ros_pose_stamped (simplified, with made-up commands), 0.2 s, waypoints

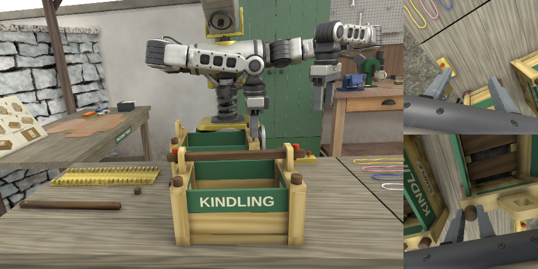R 369 82 182, 0 0 -100, -100 1 0, 22. L 340 300 257, 0 0 -100, 74 -67 0, 67. Base. Camera 1173 2 433, -95 -10 -30, -9 99 -7
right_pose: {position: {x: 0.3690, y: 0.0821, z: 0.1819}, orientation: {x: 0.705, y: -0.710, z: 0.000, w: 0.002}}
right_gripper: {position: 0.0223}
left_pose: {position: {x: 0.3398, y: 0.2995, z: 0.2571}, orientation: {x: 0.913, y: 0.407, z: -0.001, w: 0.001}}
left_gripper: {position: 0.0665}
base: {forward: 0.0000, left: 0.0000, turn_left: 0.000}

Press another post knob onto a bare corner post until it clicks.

right_pose: {position: {x: 0.3693, y: 0.0817, z: 0.1741}, orientation: {x: 0.705, y: -0.710, z: 0.000, w: 0.001}}
right_gripper: {position: 0.0000}
left_pose: {position: {x: 0.3399, y: 0.2995, z: 0.2570}, orientation: {x: 0.913, y: 0.407, z: -0.001, w: 0.001}}
base: {forward: -0.0002, left: 0.0000, turn_left: 0.000}
